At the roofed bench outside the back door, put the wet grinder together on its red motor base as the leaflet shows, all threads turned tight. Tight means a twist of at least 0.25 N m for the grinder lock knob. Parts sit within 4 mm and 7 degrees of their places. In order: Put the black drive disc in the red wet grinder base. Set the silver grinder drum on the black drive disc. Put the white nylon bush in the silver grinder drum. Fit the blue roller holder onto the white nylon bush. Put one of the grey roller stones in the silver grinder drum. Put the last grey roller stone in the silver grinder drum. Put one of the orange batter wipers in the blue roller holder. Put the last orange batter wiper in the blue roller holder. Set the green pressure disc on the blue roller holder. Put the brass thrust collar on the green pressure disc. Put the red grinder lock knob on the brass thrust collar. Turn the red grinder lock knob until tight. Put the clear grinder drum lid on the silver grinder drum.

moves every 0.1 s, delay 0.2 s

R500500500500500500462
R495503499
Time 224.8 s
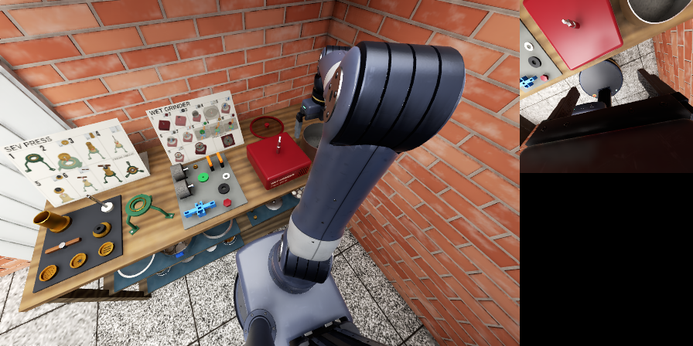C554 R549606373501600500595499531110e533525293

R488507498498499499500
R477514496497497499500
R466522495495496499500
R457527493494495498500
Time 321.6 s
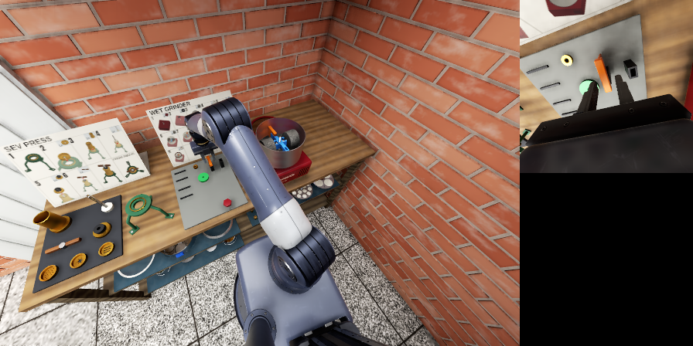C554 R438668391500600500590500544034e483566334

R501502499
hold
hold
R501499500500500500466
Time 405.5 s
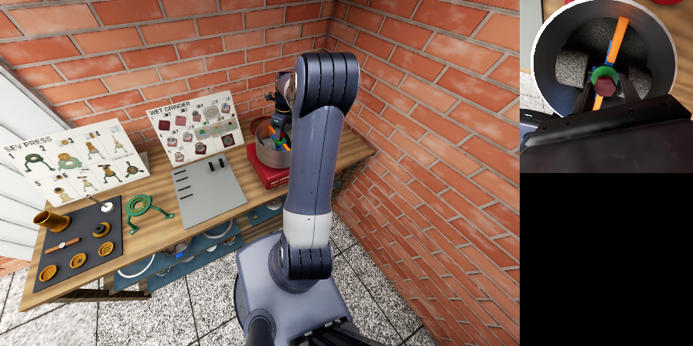C554 R524632398500600500541499591047e528537322

R500500499500446500500
R500499499500447500500
R500499499500450500500
R501499499500469500500
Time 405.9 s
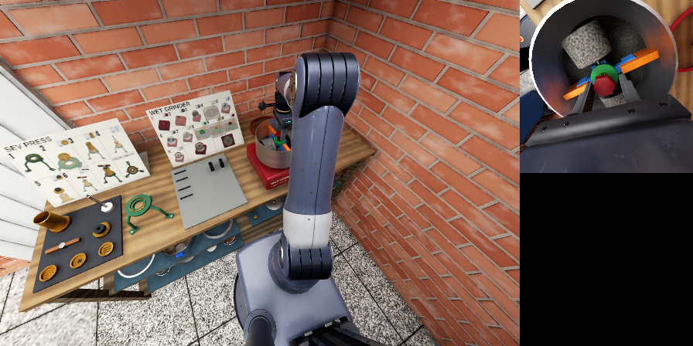C554 R524633398500600500472500596047e528537322

R500499499500489500500
hold
R500500499500500500460
R501500499500500500460
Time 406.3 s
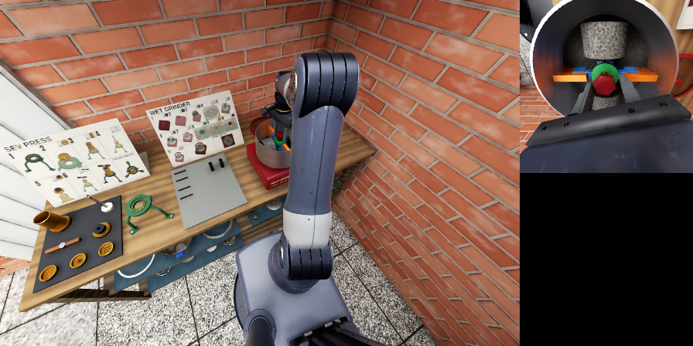C554 R524632398500600500431500573047e528537322

R501499499500500500460
R499499501501500500466
hold
hold
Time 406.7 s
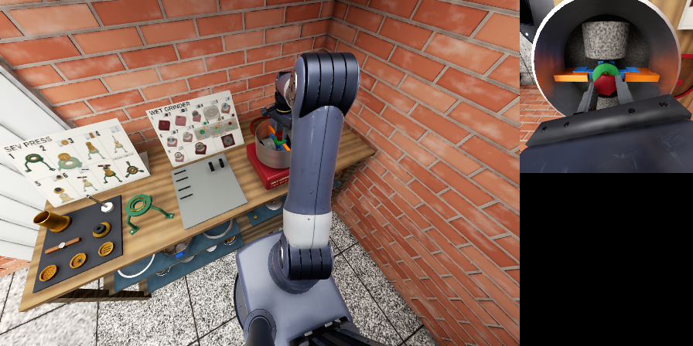C554 R524632398501600499431501572033e528537322

R500499501501523500500
R500499501501545500500
R499499501501553500500
R499499502501554500500
R499499502501554500500
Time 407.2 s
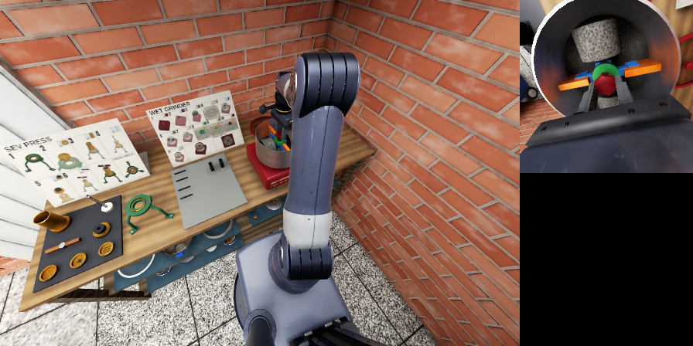C554 R525633398500600499449501586033e528537322

R499499502501555499500
R499499503501555499500
R499499503501555499500
R499499504501554500500
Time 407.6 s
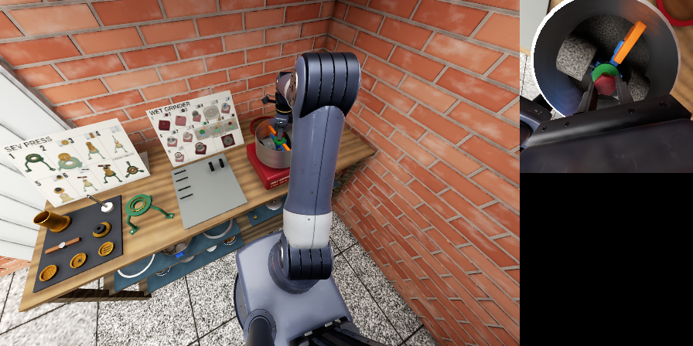C554 R525633397500600500536500593033e528537322

R499499504501552500500
R500499504501539499500
R500499504501527499500
R500499504501520499500
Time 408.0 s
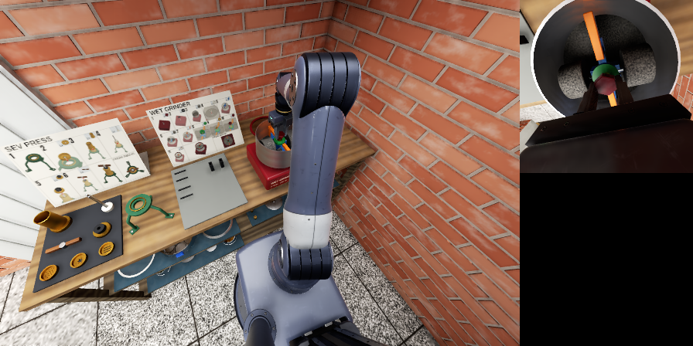C554 R524633397500600500591500541033e528537322

R500499505501519499500
R500499505501519499500
R501499505501521499500
R501499505501533499500
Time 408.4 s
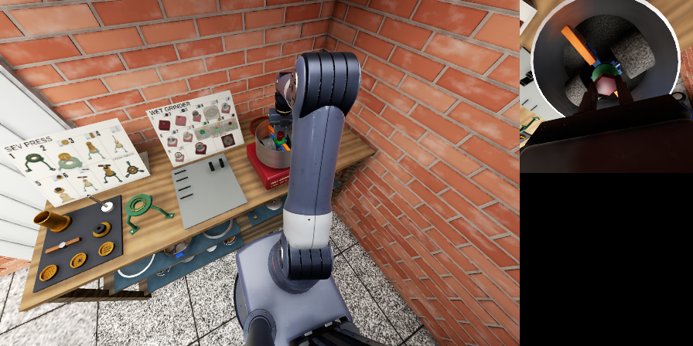C554 R524633397500600500600500507033e528537322

R501499505501546499500
R501499505501552499500
R502499504500554499500
R502499504500555499500
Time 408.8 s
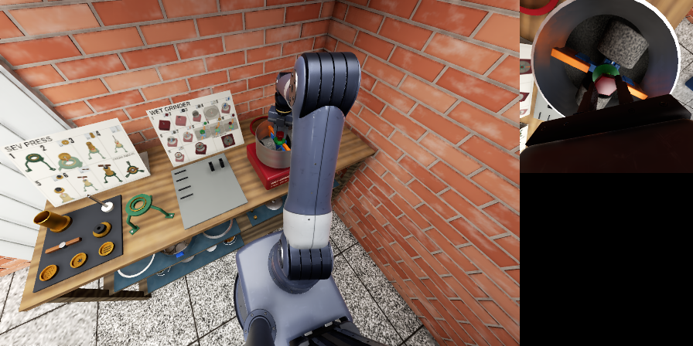C554 R524633397500600500592500460033e528537322

R502499504500554499500
R503499504500554499500
R503499503500555499500
R503499503499555499500
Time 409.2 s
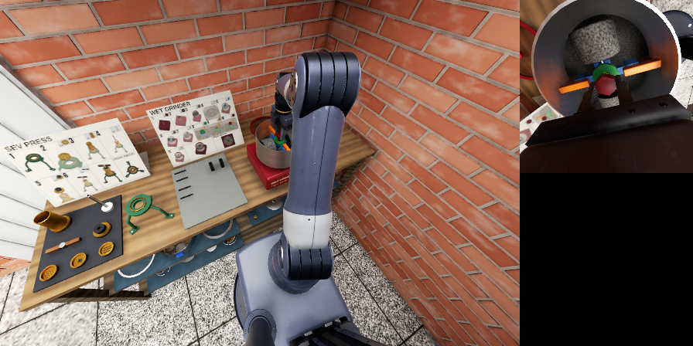C554 R524633397499600500536500407033e528537322

R503499502499553499500
R501500500500484500500
hold
hold
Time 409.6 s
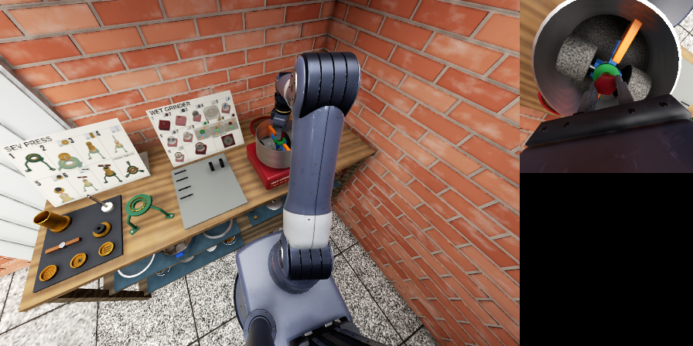C554 R524633398500600501467500406033e528537322

hold
hold
R501500500500506501500
R501500500500511501500
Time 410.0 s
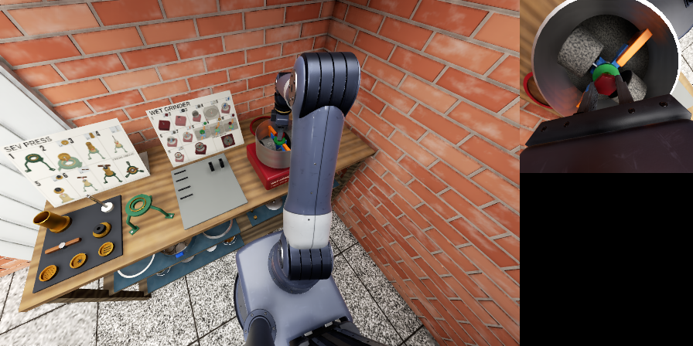C554 R524633397500600500489500401033e528537322

R501500500500510500500
hold
hold
R501500500500502500515
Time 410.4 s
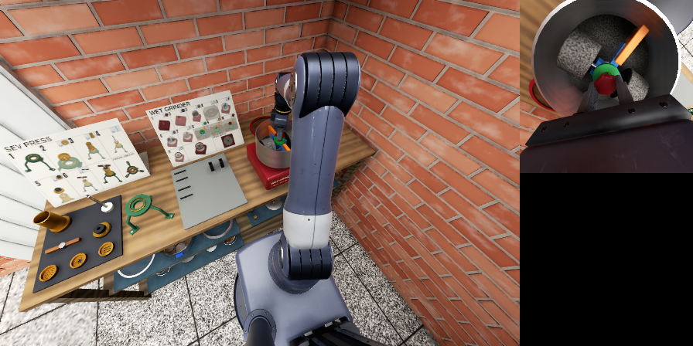C554 R524633397500600500481500402033e528537322

hold
hold
hold
R500497499
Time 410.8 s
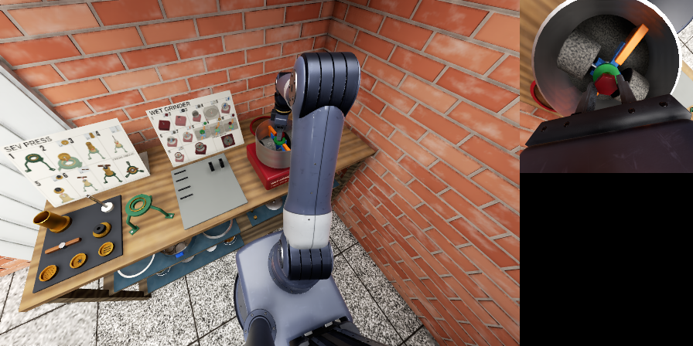C554 R524633398500600500479500402043e528537322

R500488499
R501477499
R501467499
R501461499
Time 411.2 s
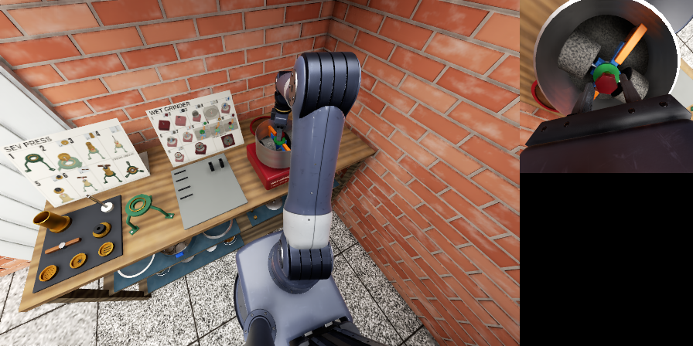C554 R524631398500600500478500402048e528537321

R500467499
R500478499
R500487500
R501493500
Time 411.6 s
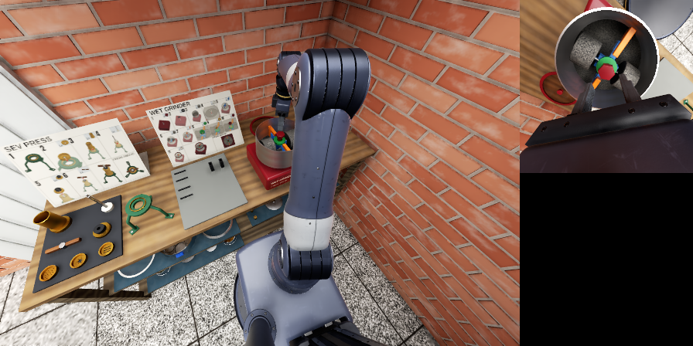C554 R524616397500600501478500402048e528534317

R501497499
hold
hold
hold
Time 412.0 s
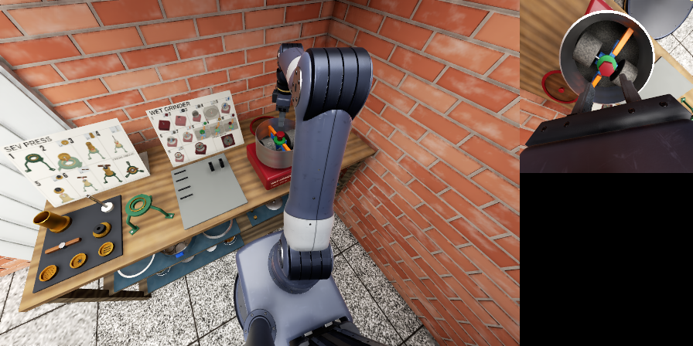C554 R524613397500600500478500402048e528534316

R500492499
R500484499
R500483500
R501487499
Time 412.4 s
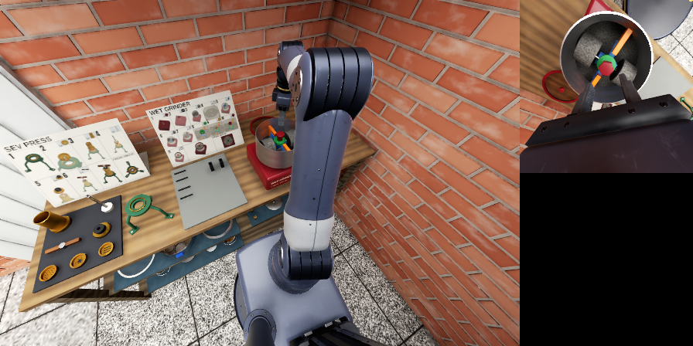C554 R524611397500600500478500402048e528533315

R501491499
R500494499
hold
hold
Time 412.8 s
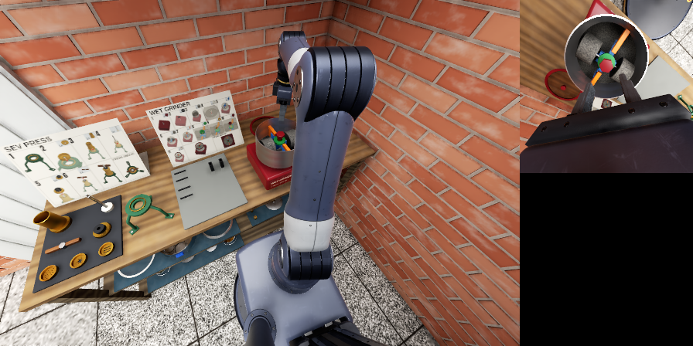C554 R524605397500600500478500402048e528533314

hold
R501497499
R501491499e500491499
R501483500e500482500
R501479500e500478500
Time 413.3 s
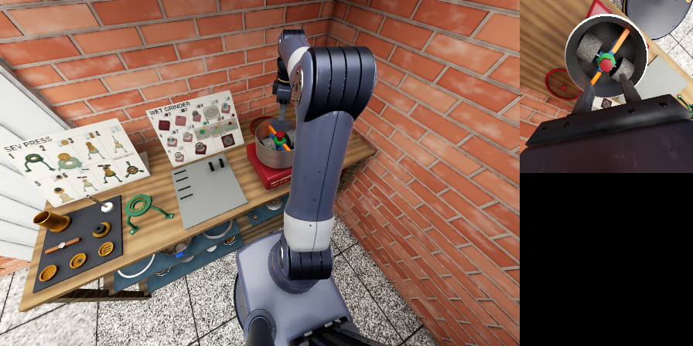C555 R524605397500600500478500402048e528533314

R500482499e500481500
R500489499e500488499
hold
hold
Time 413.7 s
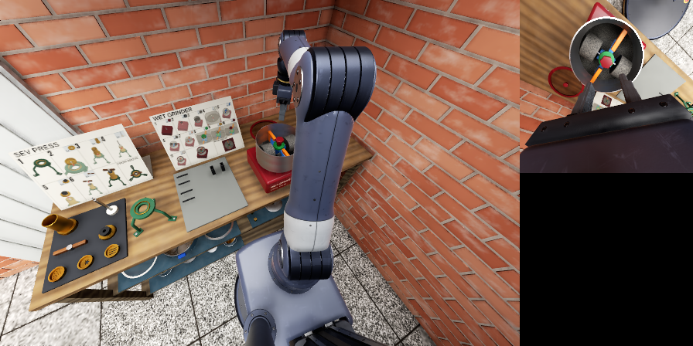C554 R524605397500600500478500402048e528533314

hold
hold
B501499501
B505492506
B513480516
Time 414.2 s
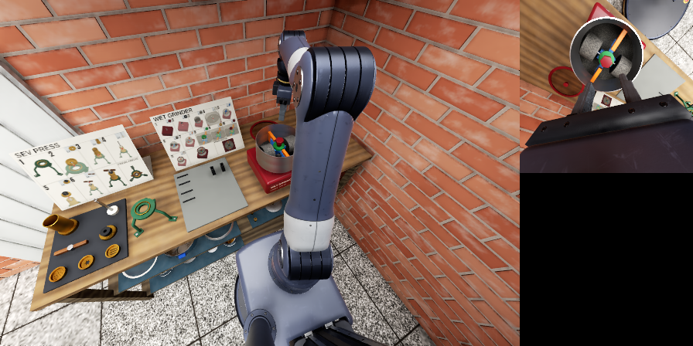C554 R524605397500600500478500402048e528533314

B522468527
B527461533
B529458536
B527462533
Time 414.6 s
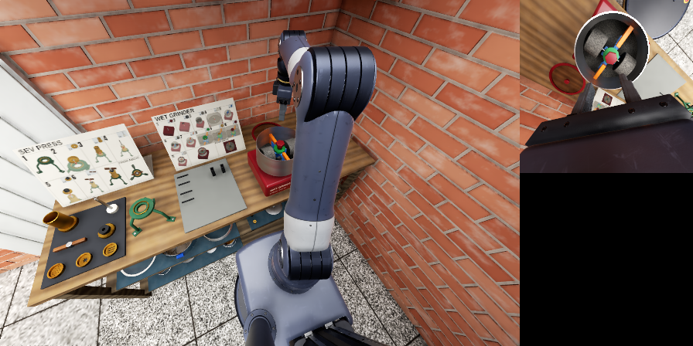C554 R524605398500600501478501402048e529533317

B521469526
B512481515
hold
hold
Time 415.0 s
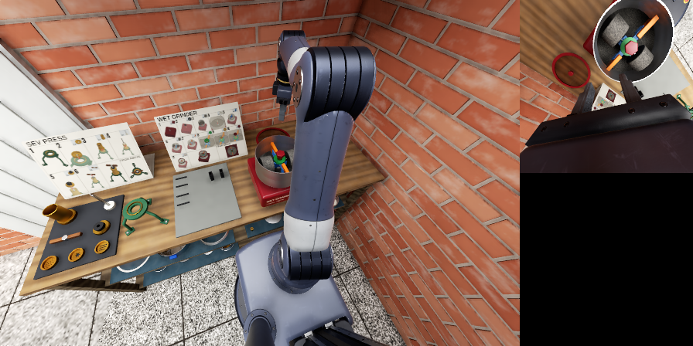C555 R524606397500600500478500402048e528533315

hold
hold
hold
hold
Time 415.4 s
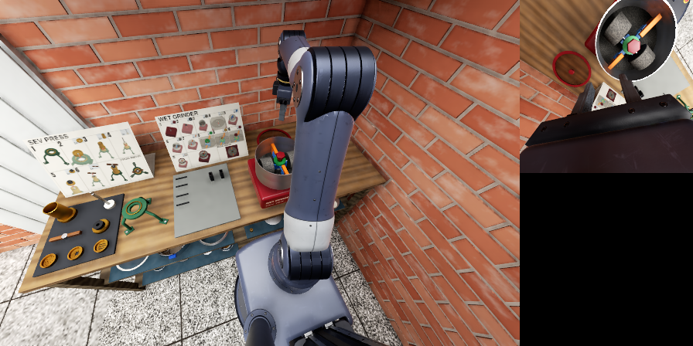C554 R524605397500600501478500402048e528533314

hold
R500508505500503501503
R500518513501507502500
R500531524501511504500
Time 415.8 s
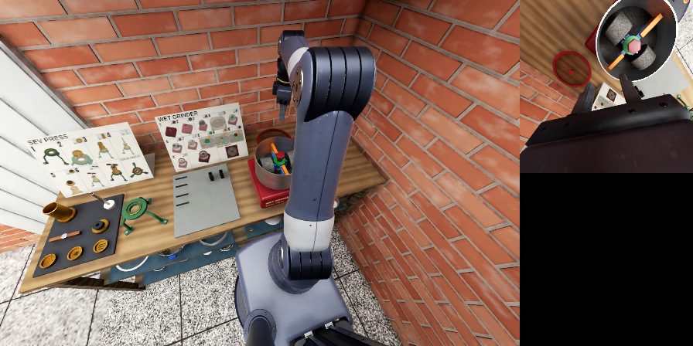C554 R524606398500600500478500403050e528533314

R500539531502515506500
R500548537503518506500
R500552540504520506500
R500554542504520506500
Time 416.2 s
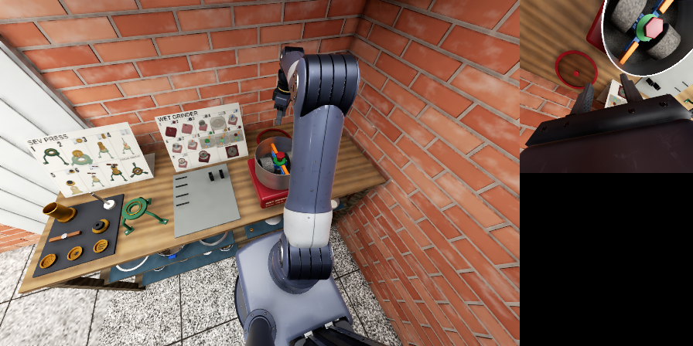C554 R524618407494600502463500407051e529539324

R500553542505520507500
R500553542506520506500
R501553543506520505500
R500552542507520505500
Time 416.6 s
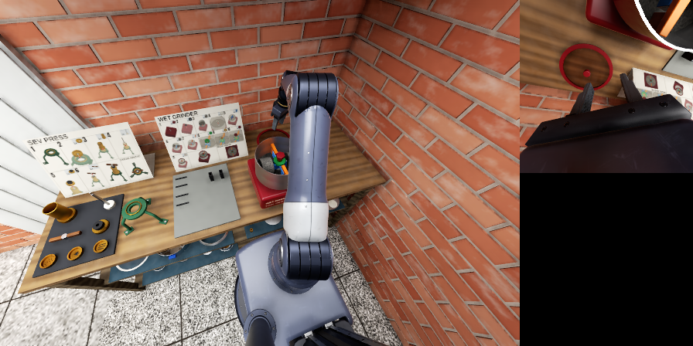C555 R523644428486598512434499425051e531553341

R501551541507520505500
R501544536506517504500
R501535529506514502500
R501525521505510501500
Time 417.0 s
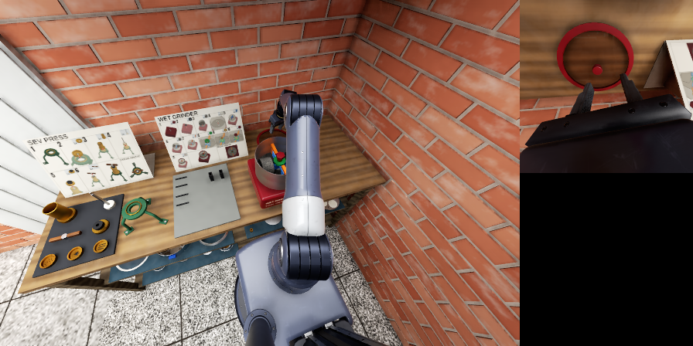C555 R523667446484596524415499447051e532573354

R501515513503506501500
R501507507502504501500
R500503504
R500501501
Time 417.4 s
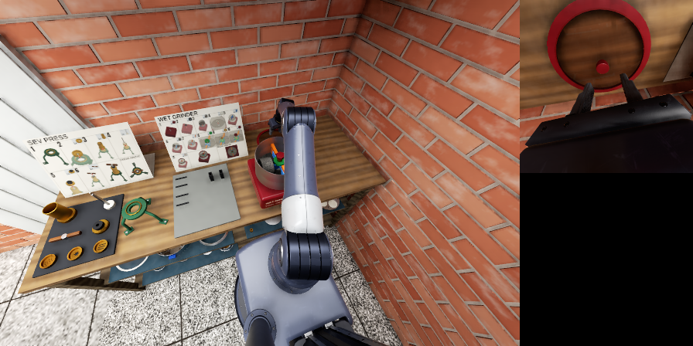C555 R524676453486594530410500457051e531585359

hold
R500499499
hold
hold
R501508502499500499500
